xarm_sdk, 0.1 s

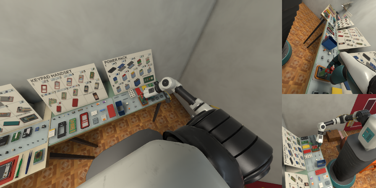R 374 -268 885, 20 0 -98, 33 94 7, 5, tips 15 34 124, 15 62 125, 6 45 62, -10 42 56, -22 41 51. Base. Head -29 54. Camera 56 -40 1507, 51 -28 -82, -48 -88 0
arm.set_servo_cartesian([374.1, -267.9, 885.0, 175.9, 10.7, 159.8])
arm.set_gripper_position(43)
arm.move_thumb(15.1, 33.9, 124.5)
arm.move_index(15.5, 62.4, 125.4)
arm.move_middle(6.5, 45.1, 62.4)
arm.move_ring(-9.7, 42.1, 56.1)
arm.move_little(-21.8, 41.3, 50.8)
base.move(0.0, 0.0, 0.0)
head.move(-28.7, 54.4)

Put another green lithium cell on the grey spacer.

arm.set_servo_cartesian([382.5, -268.5, 883.2, 178.0, 3.9, 160.1])
arm.set_gripper_position(0)
arm.move_thumb(15.8, 42.0, 121.8)
arm.move_index(16.4, 54.9, 123.5)
arm.move_middle(6.4, 44.6, 63.1)
arm.move_ring(-9.8, 42.3, 56.0)
arm.move_little(-21.2, 40.7, 51.3)
base.move(0.0, -0.2, 0.0)
head.move(-28.5, 54.5)
